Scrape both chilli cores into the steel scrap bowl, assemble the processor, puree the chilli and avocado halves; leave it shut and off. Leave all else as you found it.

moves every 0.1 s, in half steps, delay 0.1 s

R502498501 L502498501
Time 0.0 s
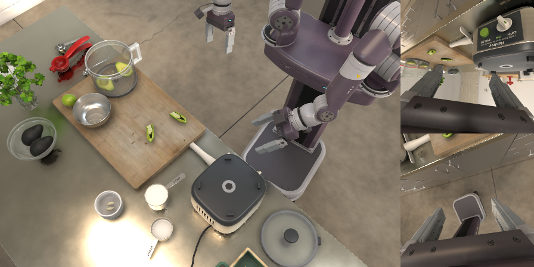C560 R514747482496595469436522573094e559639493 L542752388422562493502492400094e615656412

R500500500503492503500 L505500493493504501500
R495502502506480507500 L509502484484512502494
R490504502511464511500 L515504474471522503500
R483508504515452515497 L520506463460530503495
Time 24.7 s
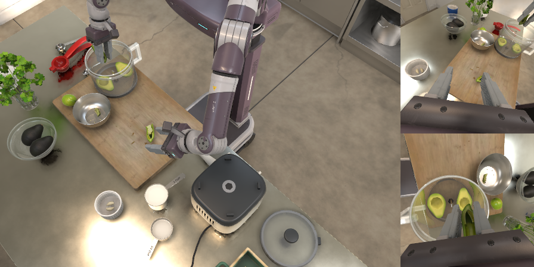C560 R410748467491595472439472426027e448645522 L461743382425556535542500591057e519670416

R499504502
R498528499
R497554497
R497572497
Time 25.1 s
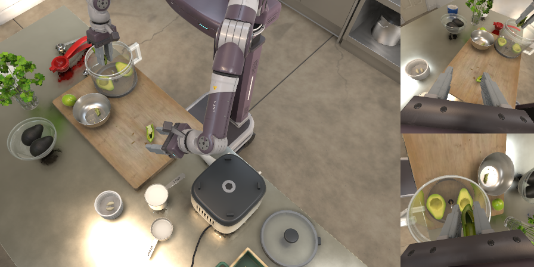C560 R409752467491595472439472426027e447647521 L461743382425556535542500591057e519670416

R495580496
R495580496
R495572496
R494556500
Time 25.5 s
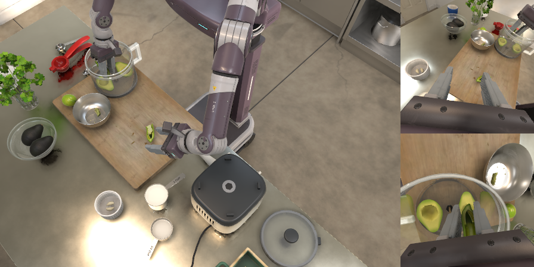C560 R408769465491596472439473426027e442658515 L461743382425556535542500591057e519670416

R491540501
R488532504
R488528504499500502512
R492516503
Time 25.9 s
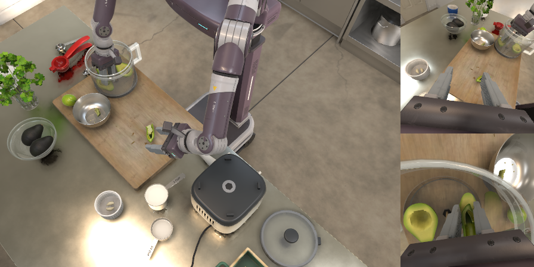C560 R406778465491596472439472426027e439666512 L461743382425556535542500591057e519670416

hold
hold
hold
hold
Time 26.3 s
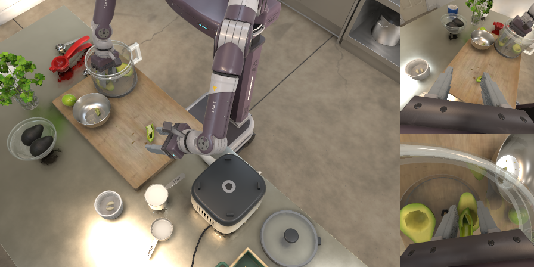C560 R405780465490595472439472426039e438668512 L461743382425556535542500591057e519670416

hold
R510478502
R516454502
R516434504
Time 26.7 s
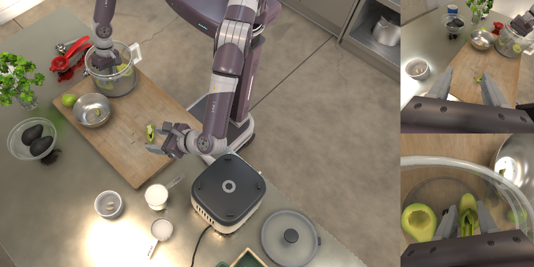C560 R407777464490595472439472426039e439667512 L461743382425556535542500591057e519670416

R510420508
R502408510
R499398508
R501396503498504495500
